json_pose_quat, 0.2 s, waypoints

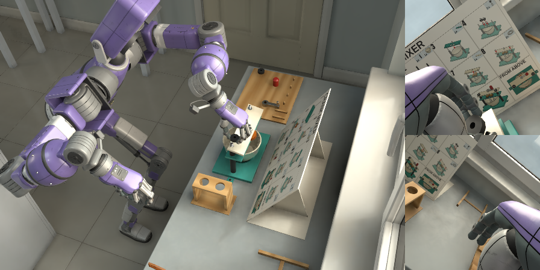R 405 -429 253, 0 -1 -100, 100 8 0, 68, tips 15 5 125, 24 88 126, 6 88 125, -10 40 66. L 579 -87 193, -1 -1 -100, -100 0 1, 21, tips 15 -28 124, 24 -62 125, 6 -64 125, -10 -43 56. Base. Camera 930 -969 1287, -31 59 -75, 92 38 -8
{"right": {"position": [0.405, -0.429, 0.253], "rotation": [0.002, 0.677, 0.736, -0.002], "gripper": 0.068, "thumb": [0.015, 0.005, 0.125], "index": [0.024, 0.088, 0.126], "middle": [0.006, 0.088, 0.125], "ring": [-0.010, 0.040, 0.066]}, "left": {"position": [0.579, -0.087, 0.193], "rotation": [0.006, 0.707, -0.707, -0.002], "gripper": 0.021, "thumb": [0.015, -0.028, 0.124], "index": [0.024, -0.062, 0.125], "middle": [0.006, -0.064, 0.125], "ring": [-0.010, -0.043, 0.056]}, "base": [0.000, 0.000, 0.000]}

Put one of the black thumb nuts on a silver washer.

{"right": {"ring": [-0.010, 0.040, 0.065]}, "left": {"position": [0.581, -0.085, 0.197], "gripper": 0.006, "thumb": [0.016, -0.046, 0.119], "index": [0.023, -0.054, 0.122], "middle": [0.006, -0.054, 0.121]}}
